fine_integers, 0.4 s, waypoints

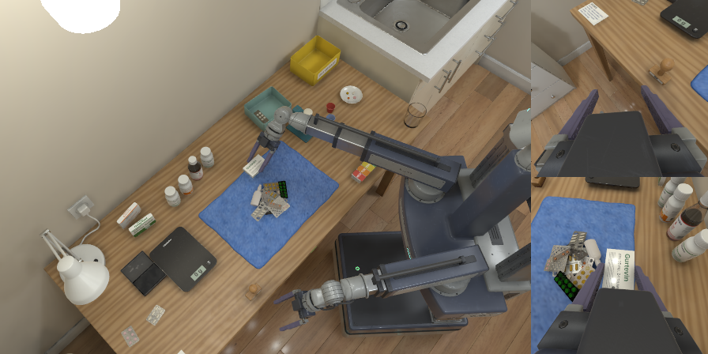R 688 -324 99, 48 47 -74, 70 -71 0, 55. L 619 270 99, 66 12 -74, 17 -99 0, 80. Camera 677 565 1666, -2 -47 -88, -100 4 0
68772,-32433,9856,-25016,-10250,-9597,5461,61857,26979,9934,-28615,-2448,-11042,8000

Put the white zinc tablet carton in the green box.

64734,-47091,9890,-25378,-9723,-9708,5276,61851,26985,9949,-28611,-2450,-11043,8000
